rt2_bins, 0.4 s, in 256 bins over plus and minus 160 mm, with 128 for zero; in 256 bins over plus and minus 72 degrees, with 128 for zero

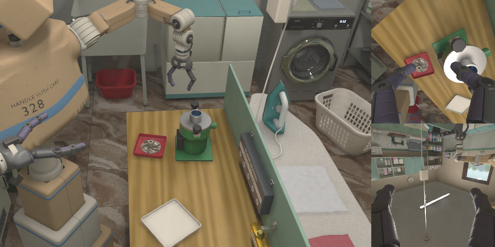R 363 -210 619, 23 97 -7, -97 24 4, 126, tips 0 -74 146, 0 74 147. L 285 562 285, 0 0 -100, 100 9 0, 59, tips 0 38 146, 0 -38 146. Base. Camera 926 -704 1226, -34 70 -63, 88 47 5

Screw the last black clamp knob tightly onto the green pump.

1 128 128 128 128 128 128 0 128 128 128 128 128 128 128 128 128 128 128 128 135 128 128 128 128 128 128 128 128 128
